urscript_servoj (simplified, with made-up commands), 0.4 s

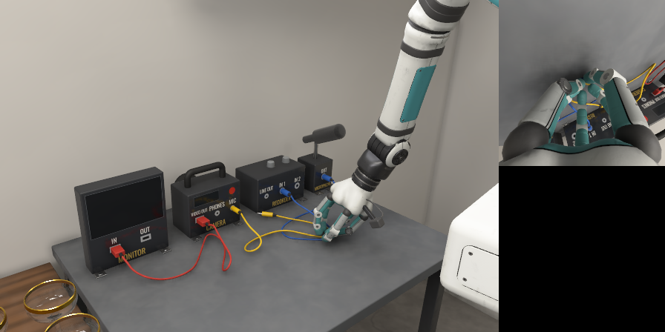R joints 32 61 101 -104 -26 63, 567 -190 17, 37 27 -89, 89 17 42, 12, tips 0 -5 146, 18 -6 146, 11 15 147, -11 16 146, -12 -1 146. Torso joints 811. Base. Camera 34 603 573, 66 -65 -38, -70 -71 1
servoj([0.5566, 1.0647, 1.7682, -1.8217, -0.4501, 1.1010])
rq_move(235)
set_thumb([0.000, -0.005, 0.146])
set_index([0.018, -0.006, 0.146])
set_middle([0.011, 0.015, 0.147])
set_ring([-0.011, 0.016, 0.146])
set_little([-0.012, -0.001, 0.146])
set_torso([0.811])
set_base([0.000, 0.000, 0.0000])

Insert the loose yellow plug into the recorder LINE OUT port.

servoj([0.5818, 1.0710, 1.7507, -1.8647, -0.4570, 1.1239])
rq_move(233)
set_thumb([0.000, -0.007, 0.147])
set_index([0.018, -0.006, 0.147])
set_middle([0.011, 0.015, 0.146])
set_little([-0.012, -0.004, 0.147])
set_base([0.000, 0.000, -0.0002])
